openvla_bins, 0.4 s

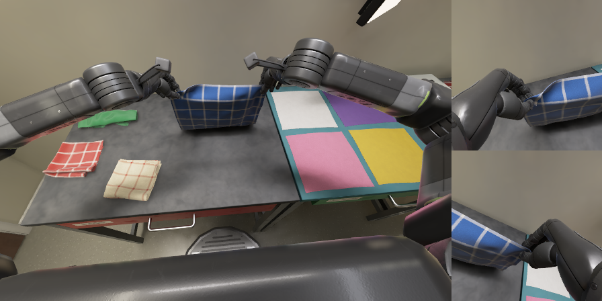R 119 -196 536, -13 33 94, 5 -94 34, 0, tips 16 39 125, 22 51 126, 5 47 125, -13 47 122, -28 49 110. L -153 -175 529, 37 23 90, 22 92 -32, 0, tips 16 -43 122, 21 -58 125, 4 -58 125, -13 -52 122, -27 -55 109. Base. Head -5 56. Camera 1412, 0 -55 -84

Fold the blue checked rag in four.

131 161 131 121 128 128 0 128 128 128 128 128 128 128 128 128 128 128 128 128 128 128 130 162 130 119 130 126 0 128 128 128 128 128 128 128 128 128 128 128 128 128 128 128 128 128 128 128 128
